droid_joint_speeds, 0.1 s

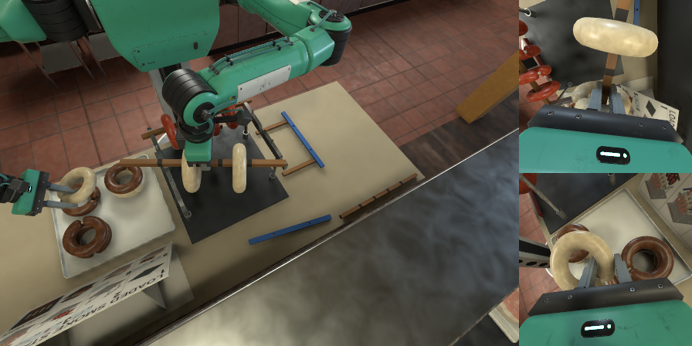R joints 90 95 -115 113 -58 53 110, 409 -430 144, 14 61 -78, 93 -34 -11, 32. L joints 96 9 -85 86 95 -97 143, 569 -61 339, 0 1 -100, 91 -42 0, 13. Torso joints 682. Base. Camera 885 -121 864, -39 27 -88, 45 89 7

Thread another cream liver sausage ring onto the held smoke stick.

[0.10, -0.14, -0.20, -0.10, 1.56, -0.26, -0.92, 0.79, -0.01, 0.00, -0.01, 0.01, -0.01, 0.01, 0.00, 1.00, 0.011, 0.000, 0.000, 0.00]
